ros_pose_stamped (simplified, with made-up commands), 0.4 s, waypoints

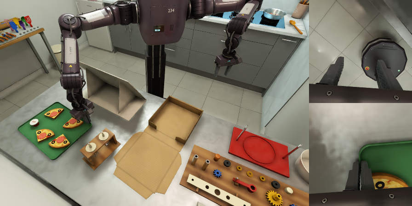R 472 -512 18, 0 0 -100, 71 -71 0, 3. L 381 306 152, 0 0 -100, 0 -100 0, 60. Base. Camera 1080 -260 750, -67 14 -73, 21 98 0
right_pose: {position: {x: 0.4716, y: -0.5117, z: 0.0184}, orientation: {x: -0.924, y: -0.383, z: 0.003, w: 0.000}}
right_gripper: {position: 0.0026}
left_pose: {position: {x: 0.3807, y: 0.3061, z: 0.1521}, orientation: {x: 1.000, y: -0.001, z: -0.001, w: 0.001}}
left_gripper: {position: 0.0596}
base: {forward: 0.0000, left: 0.0000, turn_left: 0.000}

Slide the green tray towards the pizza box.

right_pose: {position: {x: 0.4708, y: -0.5052, z: 0.0182}, orientation: {x: -0.924, y: -0.383, z: 0.002, w: 0.000}}
right_gripper: {position: 0.0032}
left_pose: {position: {x: 0.3807, y: 0.3061, z: 0.1520}, orientation: {x: 1.000, y: -0.001, z: -0.001, w: 0.001}}
base: {forward: 0.0000, left: 0.0001, turn_left: 0.000}
